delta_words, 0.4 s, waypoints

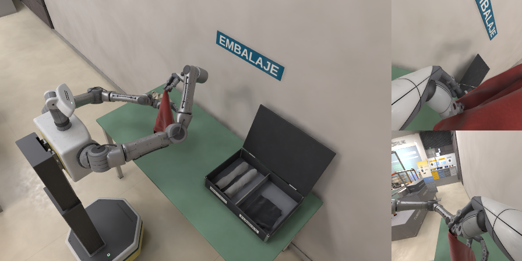R -142 1085 1294, -66 71 -26, -36 1 93, 0, tips 18 50 134, 30 54 136, 6 54 137, -11 51 132. L -112 1349 1333, 46 21 -86, -88 0 -47, 22, tips 15 -32 134, 25 -69 136, 6 -70 135, -11 -70 131. Base. Camera 1603, 2 75 67, 100 -2 0

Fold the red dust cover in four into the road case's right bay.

R right 0 tipaway 0t503526487i491484493m500489494 L right 0 close 1t500500500i500500500m500500500r500500500 B500500500
